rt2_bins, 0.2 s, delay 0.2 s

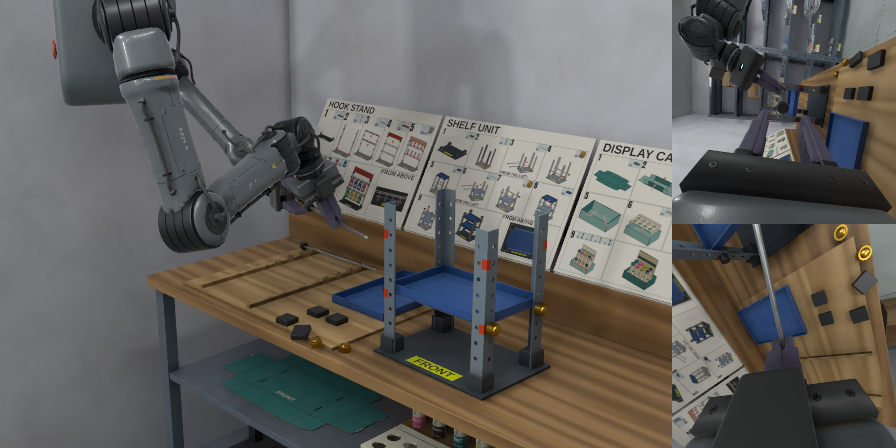R 427 -12 229, 43 9 -90, -88 -20 -44, 5. L 387 175 229, 20 -98 -6, 5 7 -100, 42. Base. Camera -8 -1750 754, 23 93 -28, 97 -25 -1

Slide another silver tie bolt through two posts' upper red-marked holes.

0 128 128 128 128 128 128 255 128 128 128 127 129 130 142 128 128 128
